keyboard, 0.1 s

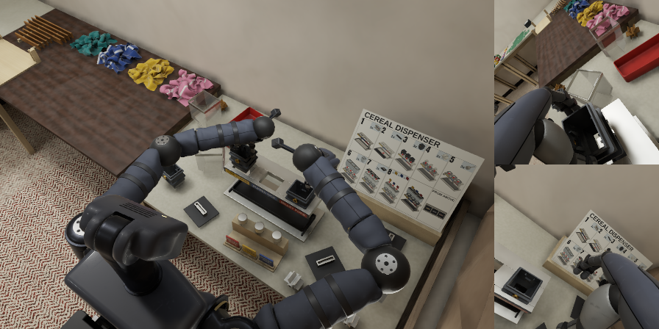R 161 935 698, -1 100 1, 59 0 80, 76, tips 15 1 124, 24 92 125, 6 92 125, -10 40 66, -21 39 59. L -70 1075 924, -1 100 1, 80 2 -60, 69, tips 15 -4 125, 23 -87 125, 6 -88 125, -10 -43 56, -22 -42 51. Base. Camera 1337, -4 78 62, 100 5 0

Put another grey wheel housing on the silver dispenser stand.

L> f2 x15
